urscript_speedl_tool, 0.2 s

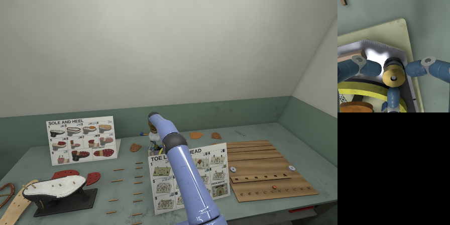R -87 730 657, 0 100 0, 56 0 83, 37, tips 0 -26 133, 22 13 132, -23 13 133. Base. Camera 808, 0 56 83, 100 0 0

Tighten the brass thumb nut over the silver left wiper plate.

speedl(in_tool([0.002, 0.001, -0.002, -0.02, -0.03, -2.10]), a=5)
rq_move(190)
set_thumb([0.000, 0.000, 0.000])
set_index([0.000, 0.000, 0.000])
set_middle([0.000, 0.000, 0.000])
set_base([0.000, 0.000, 0.00])
